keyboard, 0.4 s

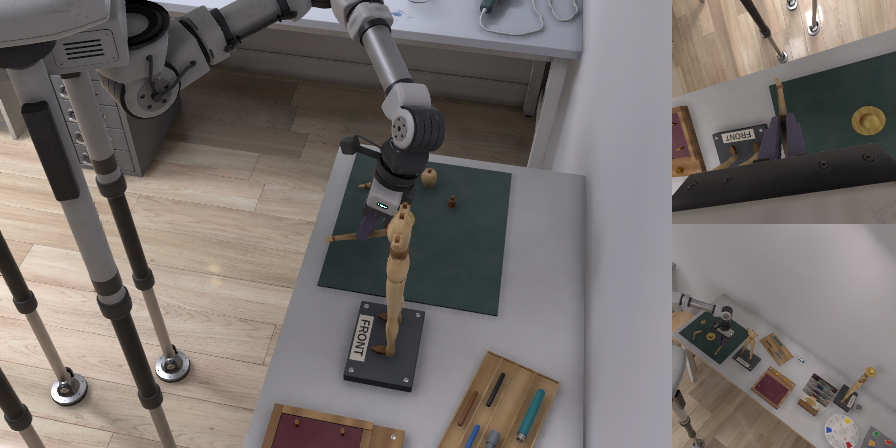R 38 981 879, -35 93 -6, 22 14 97, 9. Base. Camera 1098, -1 74 67, 100 1 0

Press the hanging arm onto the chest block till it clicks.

> a15 r56 s52 k10 e2 l21 x9
